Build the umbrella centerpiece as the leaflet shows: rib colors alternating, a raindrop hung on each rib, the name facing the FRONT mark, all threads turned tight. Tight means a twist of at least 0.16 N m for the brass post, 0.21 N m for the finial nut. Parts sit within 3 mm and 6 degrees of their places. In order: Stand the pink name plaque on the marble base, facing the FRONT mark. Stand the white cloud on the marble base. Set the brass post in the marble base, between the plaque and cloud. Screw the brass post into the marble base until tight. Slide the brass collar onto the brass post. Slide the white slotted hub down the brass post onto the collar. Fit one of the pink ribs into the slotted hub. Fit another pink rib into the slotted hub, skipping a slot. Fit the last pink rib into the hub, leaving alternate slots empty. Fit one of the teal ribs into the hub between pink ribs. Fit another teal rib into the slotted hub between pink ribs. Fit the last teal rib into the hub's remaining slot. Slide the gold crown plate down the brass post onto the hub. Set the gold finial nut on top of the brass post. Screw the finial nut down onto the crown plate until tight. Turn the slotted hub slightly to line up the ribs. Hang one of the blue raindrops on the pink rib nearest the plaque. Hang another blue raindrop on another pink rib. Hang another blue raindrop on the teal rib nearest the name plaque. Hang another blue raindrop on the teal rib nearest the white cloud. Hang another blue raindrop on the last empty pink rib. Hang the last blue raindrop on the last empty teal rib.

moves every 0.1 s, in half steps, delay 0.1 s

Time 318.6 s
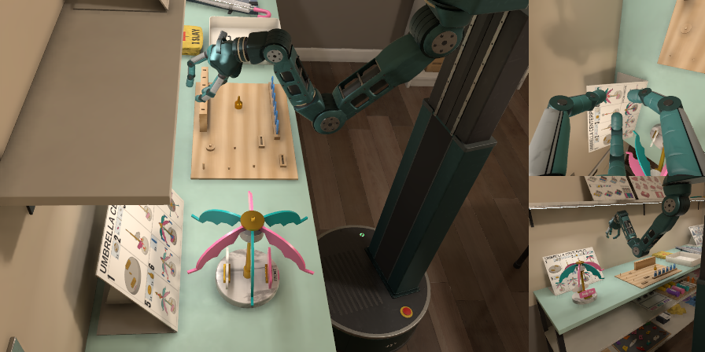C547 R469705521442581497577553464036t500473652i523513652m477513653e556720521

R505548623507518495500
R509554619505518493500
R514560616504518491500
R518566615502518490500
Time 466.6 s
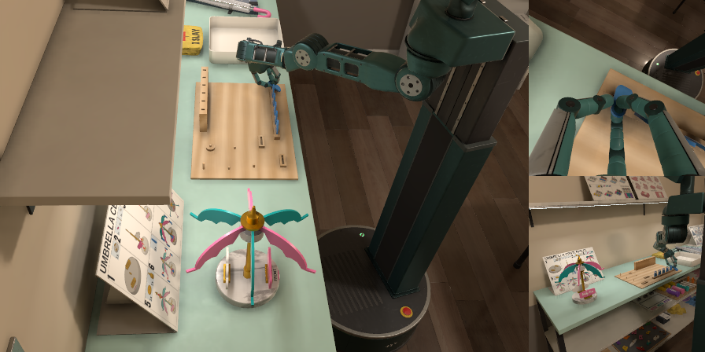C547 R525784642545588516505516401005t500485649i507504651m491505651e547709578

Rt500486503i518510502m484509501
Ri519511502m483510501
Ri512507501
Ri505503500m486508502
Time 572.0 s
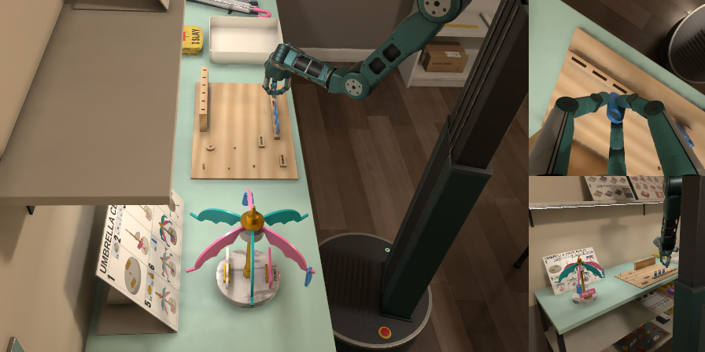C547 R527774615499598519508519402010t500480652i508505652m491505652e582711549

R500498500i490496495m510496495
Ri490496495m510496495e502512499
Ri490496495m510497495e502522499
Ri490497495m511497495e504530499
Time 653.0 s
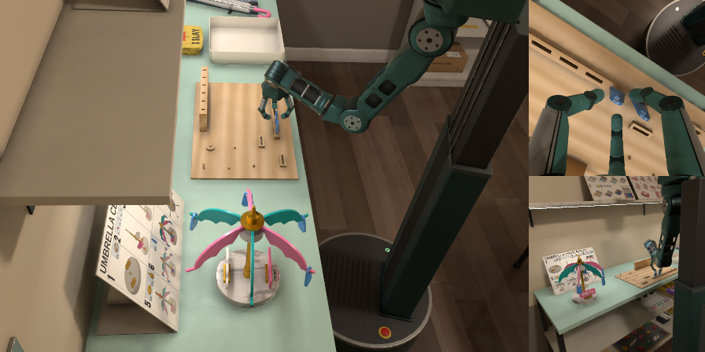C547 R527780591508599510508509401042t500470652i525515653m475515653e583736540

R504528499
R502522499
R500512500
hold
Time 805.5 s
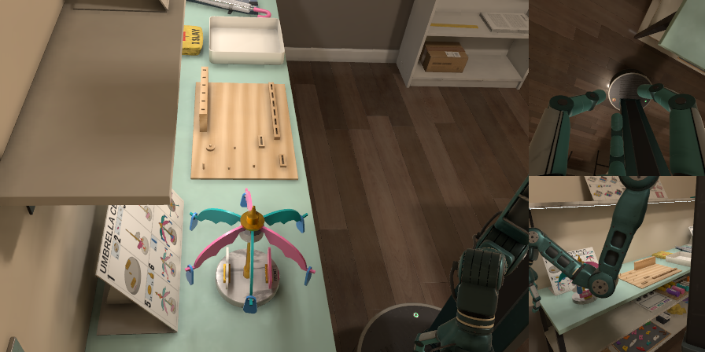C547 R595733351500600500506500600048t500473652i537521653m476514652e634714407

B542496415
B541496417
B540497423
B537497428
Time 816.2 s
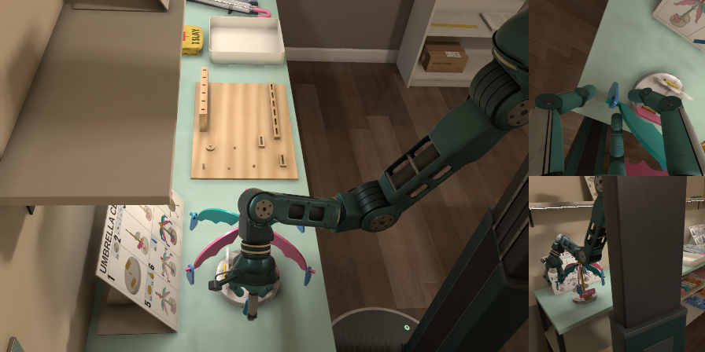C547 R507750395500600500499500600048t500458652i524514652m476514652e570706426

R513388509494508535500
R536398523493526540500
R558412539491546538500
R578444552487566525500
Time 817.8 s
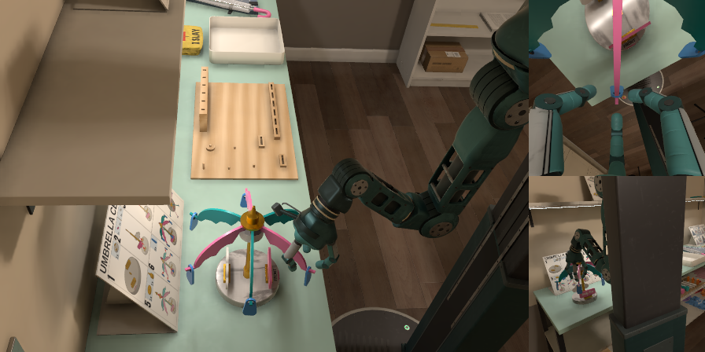C547 R539742417500600500584500554048t500458652i524514652m476514652e610720434

hold
Rt500513500m489507500
Rt500515500
Rm488507500
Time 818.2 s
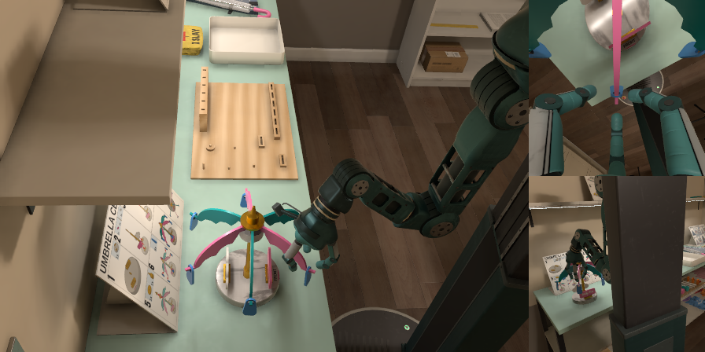C547 R539742417500600500584500554048t500460653i524514652m475515653e610720434

hold
Rm497502500
hold
hold
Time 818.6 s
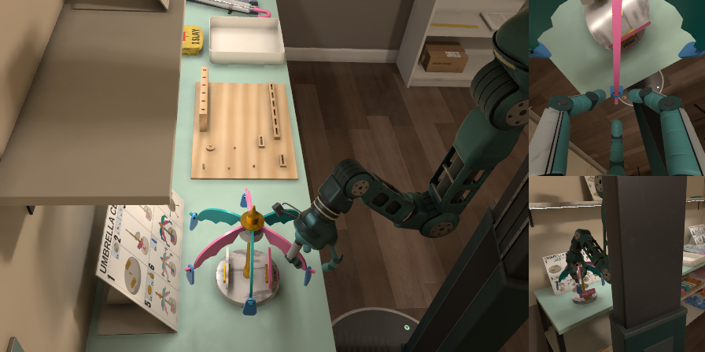C547 R539742417500600500584500554048t500473652i524514652m463521653e610720434

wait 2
R504504499504500507500
R509508495508500514500
R513512494510500520500
R511512495510500520500
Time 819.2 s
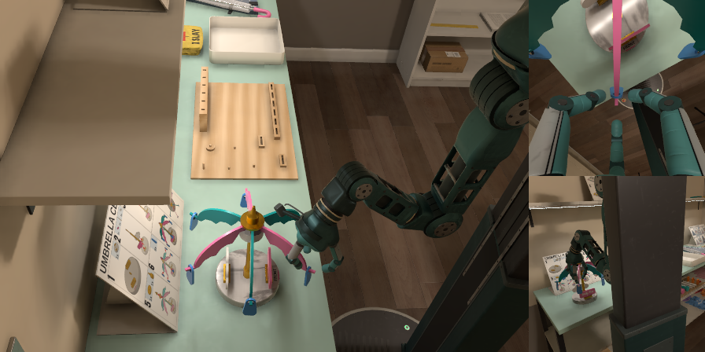C547 R540743416495600503584502554048t500473652i524514652m463521653e613720435

R511512495510500520500
R508512493510500518500
R505512496505500511500
R498512501
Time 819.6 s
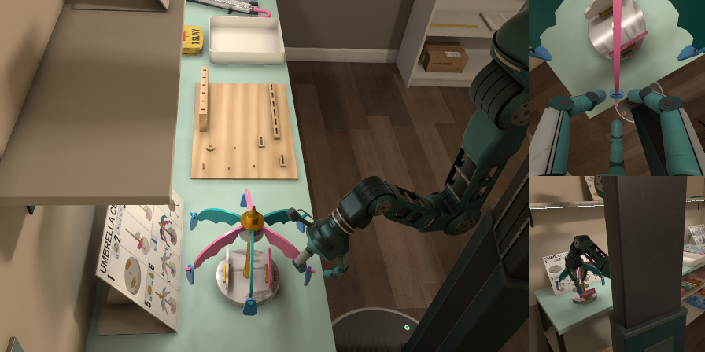C547 R542746415482598510584510554048t500473652i524514652m463521653e623720437

R495522504
R492532502
R493538504
R493536504
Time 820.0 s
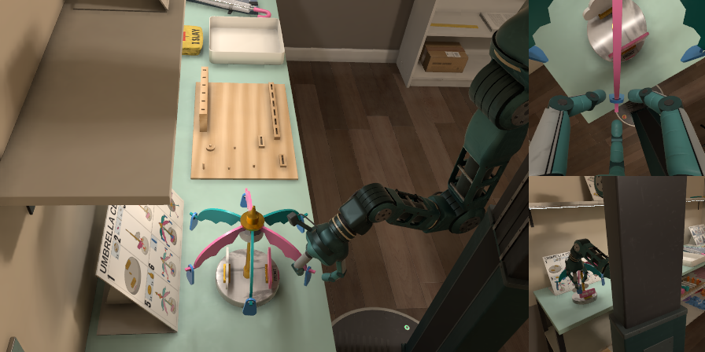C547 R541750416480597511583511554048t500473652i524514652m463521653e626720438

R495530504
R497522503
R498512501
hold
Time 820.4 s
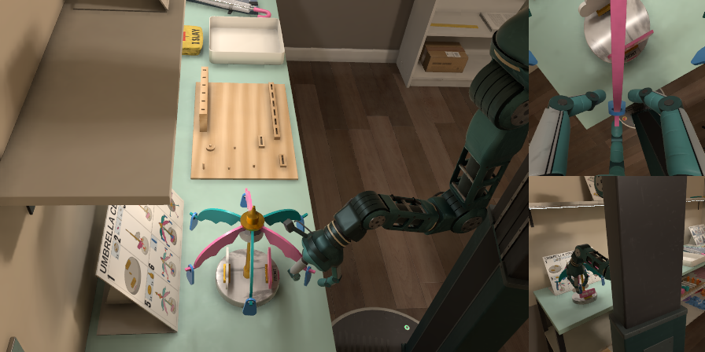C547 R540756416480597511583511554048t500473652i524514652m463521653e627719438

hold
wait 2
Rt500510500i492495500
Rt500513501i492496502
Rt500513500i492495501
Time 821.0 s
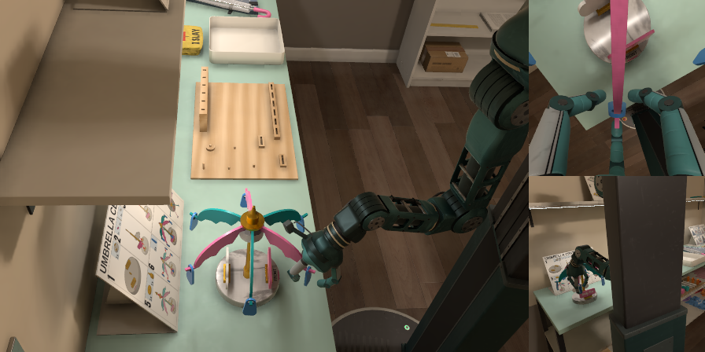C547 R540757416480597511583511554046t500474653i523513653m463521653e627719438

Rt500508500i491495499
hold
hold
hold
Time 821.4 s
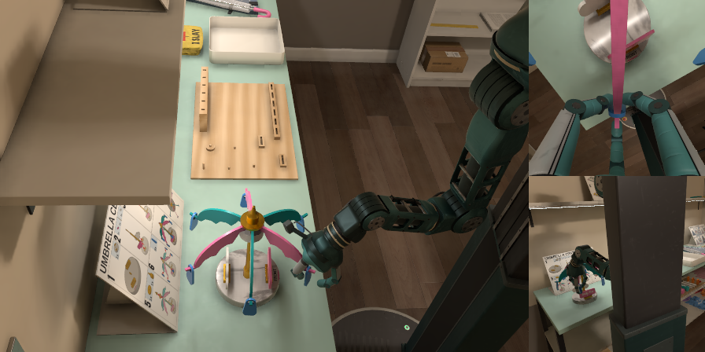C547 R540757416480597511583511554029t500488653i513507653m463521653e627719438

hold
hold
R506498498
R509494495
R511494495
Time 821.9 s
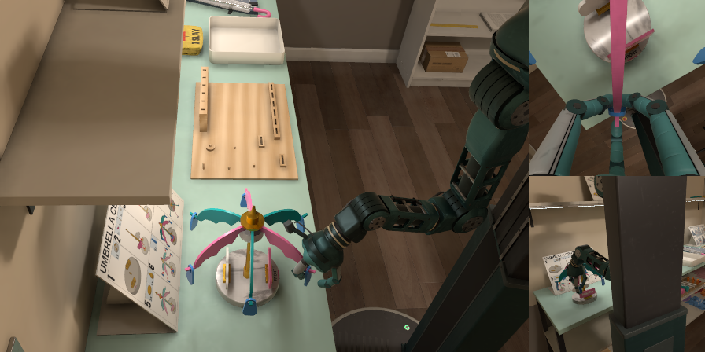C547 R540756416480597511583511554027t500488653i511506652m463521653e627719438

R507496496
R500500500
R492500502
R491500505
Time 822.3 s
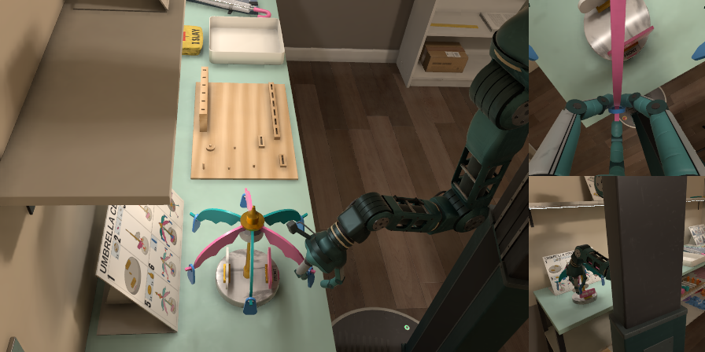C547 R541756416480597511583511554027t500488653i511506652m463521653e628719439

R493500504
hold
hold
hold
hold
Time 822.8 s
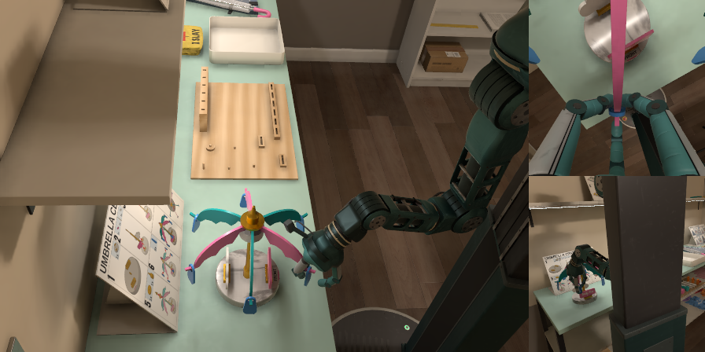C547 R540756416480597511583511554027t500488653i511506652m463521653e627719438

R500502500
R499504498
R501504498
R504500499
R504498499
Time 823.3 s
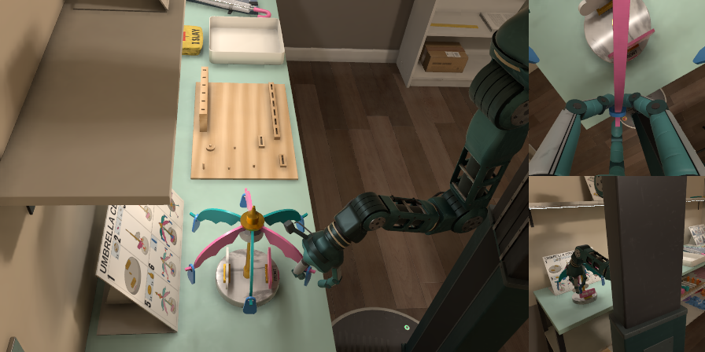C547 R540756416480597511583511554027t500488653i511506652m463521653e627719438

R504498499
hold
R504498499
hold
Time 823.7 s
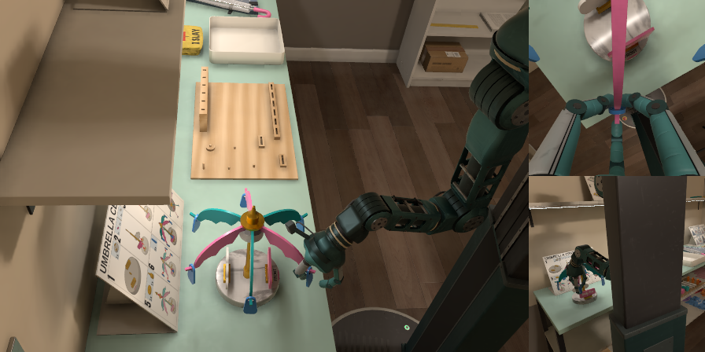C547 R541756416480597511583511554027t500488653i511506652m463521653e627719439

R503498497
hold
R503498497
R502498499
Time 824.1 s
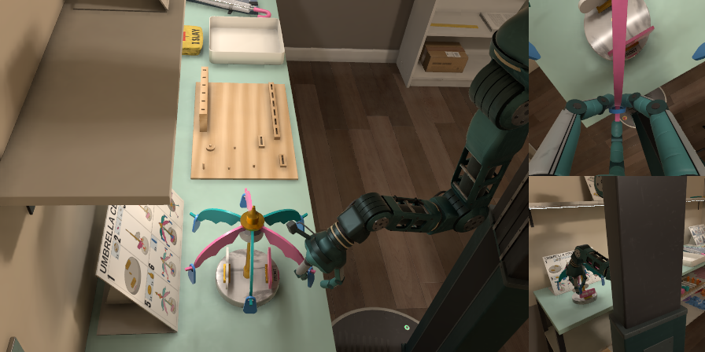C547 R541756415480597511583511554027t500488653i511506652m463521653e628719439

R498500501
hold
R496500501
R495500504
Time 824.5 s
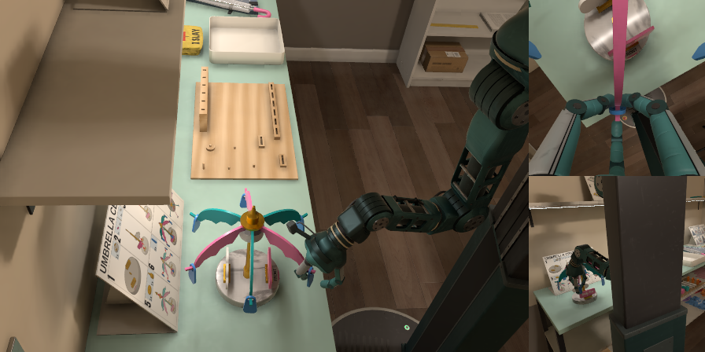C547 R541756415480597511583511554027t500488653i511506652m463521653e628719439

R493500504
hold
hold
hold
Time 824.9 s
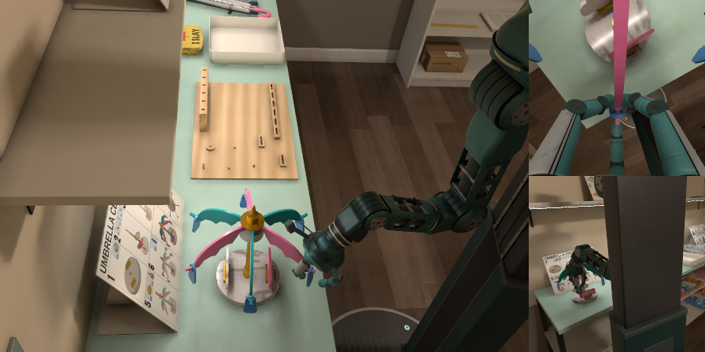C547 R540756416480597511583511554027t500488653i511506652m463521653e627719439

hold
hold
hold
R502500499
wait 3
Rt500488499i508505499
hold
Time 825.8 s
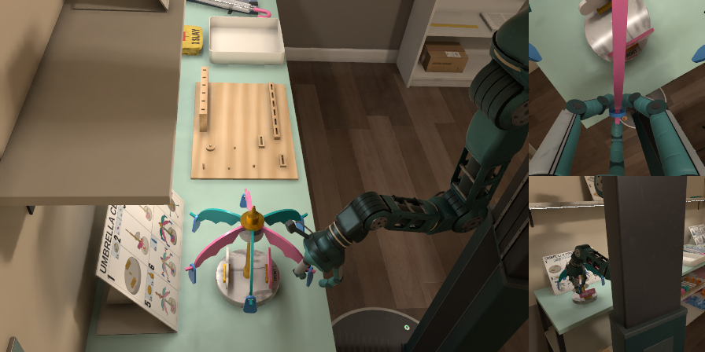C547 R540756416480597511583511554028t500488653i511506652m463521653e627719439

Rt500486500i509505500
Ri509505501
hold
Rt500499500
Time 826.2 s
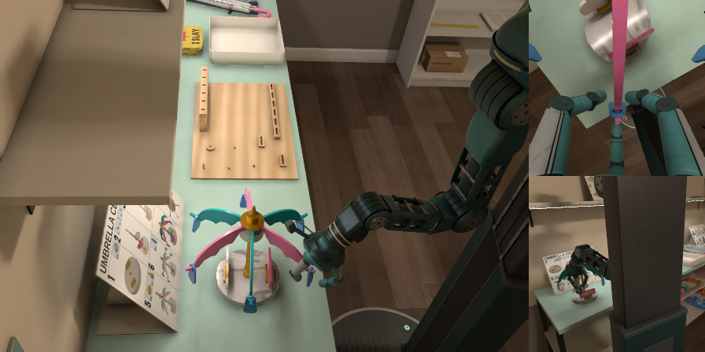C547 R540756416480597511583511554045t500473653i521512652m463521653e627719439

hold
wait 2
R504486499
R508468498
R511444495
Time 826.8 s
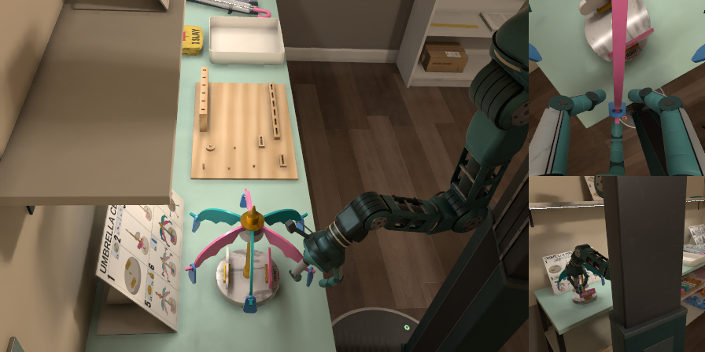C547 R541755416480597511583511554048t500473652i524514652m463521653e627719439

R510426493
R493406496499500498500
R468392503500500494500
R438390514500500492500
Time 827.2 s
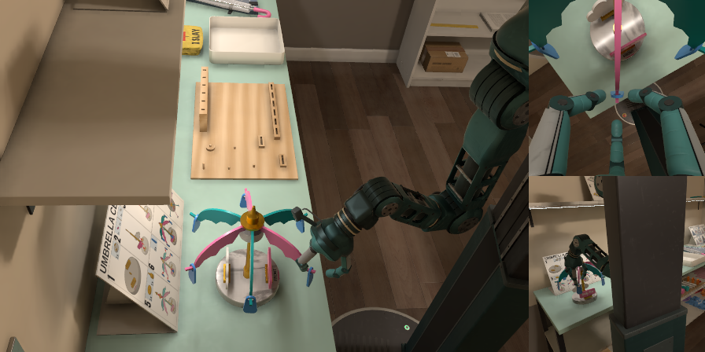C547 R542741415480597510583511554048t500473652i524514652m463521653e622720437

R414398526
R401408540498498494500
R398414551497498497500
R403426566497500497500
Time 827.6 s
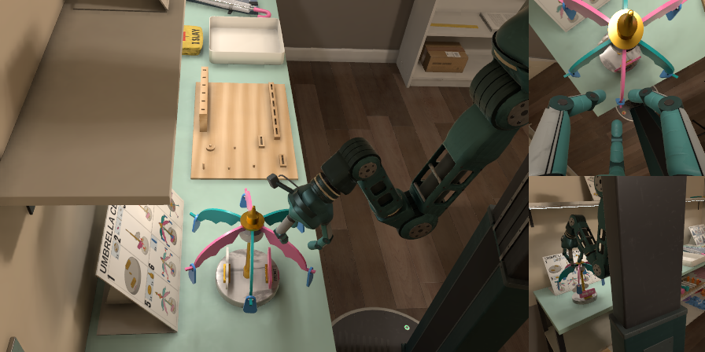C547 R527720419484598510583508555048t500473652i524514652m463521653e592716431

R407442582
R420472601498502494500
R436502615498502492500
R459536621497502490500
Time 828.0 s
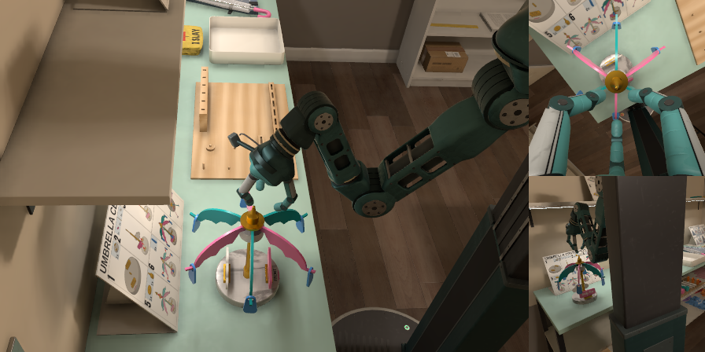C547 R508708435487599508584507554048t500473652i524514652m463521653e569705438

R477562618497502490500
R491582609497500490500
R498594599495498491500
R506604575495496491500
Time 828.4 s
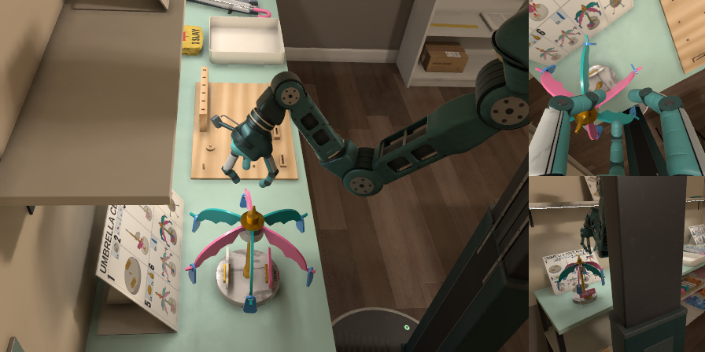C547 R502719459495600505585501553048t500473652i524514652m463521653e569703450

R510604553494496493500
R510582526495496497500
R509554508
R504526499499498502500
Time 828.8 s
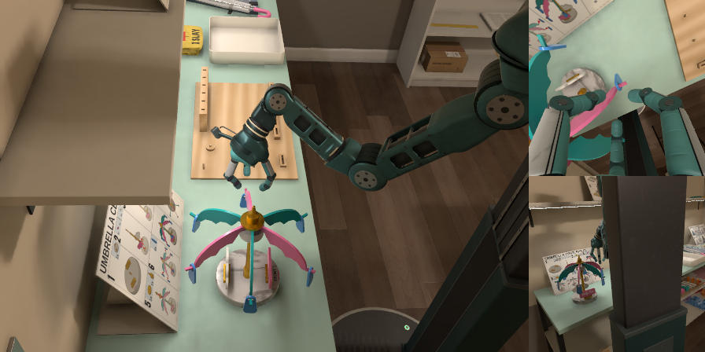C547 R503739471501600501583499556048t500473652i524514652m463521653e574705455

hold
hold
hold
Ri511506500m510494500
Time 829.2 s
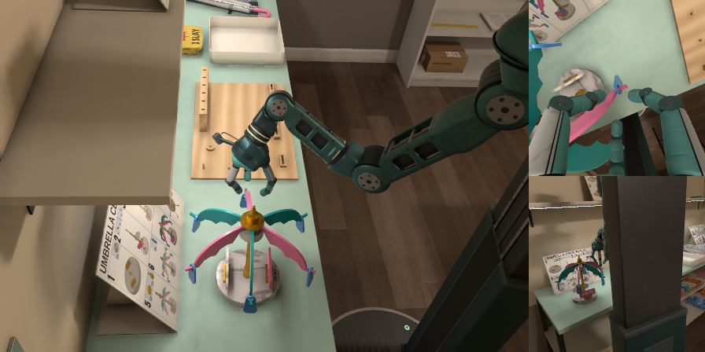C547 R504742471499600500583500556048t500473652i524514652m463521653e575706455

Ri512507500m512493500
Ri511507500m512493500
hold
hold
